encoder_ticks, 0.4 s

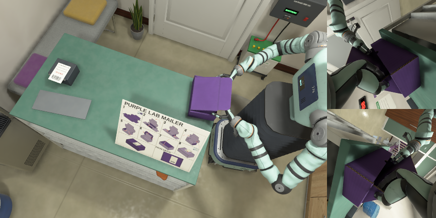R joints 6 34 -33 123 25 -34 -55, 441 -104 976, 95 0 -31, 0 100 0, 1, tips 12 29 102, 17 43 102, 3 43 101. L joints 12 40 -40 123 10 -33 -35, 440 99 976, 95 0 -30, 0 100 0, 1, tips 15 -32 103, 17 -46 104, 3 -45 101. Torso joints 334. Base. Camera 714 607 2101, -1 -39 -92, -98 -17 8
2119,2439,1678,3450,2328,1664,1423,1,12,29,102,17,43,102,3,43,101,2179,2507,1592,3453,2162,1674,1649,1,15,-32,103,17,-46,104,3,-45,101,334,0,0,2048

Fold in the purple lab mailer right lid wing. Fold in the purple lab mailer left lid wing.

2128,2450,1681,3458,2355,1641,1441,17,13,23,104,17,52,105,4,54,103,2189,2521,1591,3460,2190,1658,1659,16,14,-25,103,18,-52,105,3,-54,104,334,0,0,2048
